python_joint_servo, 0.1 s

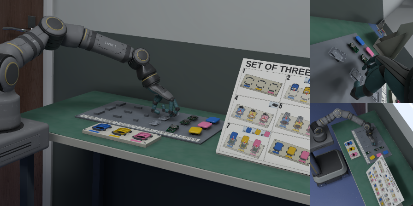R joints -9 66 -56 69 21 47 60, 546 -295 15, 0 1 -100, 2 -100 -1, 23, tips 14 15 91, 14 64 91, 5 37 62. Torso joints 485. Base. Camera -993 -1041 503, 86 44 -25, 47 -88 6
arm.servo_j([-0.155, 1.158, -0.986, 1.212, 0.361, 0.818, 1.046])
arm.gripper.move(0.023)
arm.move_thumb(0.014, 0.015, 0.091)
arm.move_index(0.014, 0.064, 0.091)
arm.move_middle(0.005, 0.037, 0.062)
torso.move(0.485)
base.move(0.000, 0.000, 0.000)

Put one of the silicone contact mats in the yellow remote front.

arm.servo_j([-0.156, 1.168, -0.976, 1.220, 0.368, 0.791, 1.050])
arm.gripper.move(0.024)
arm.move_index(0.014, 0.064, 0.092)
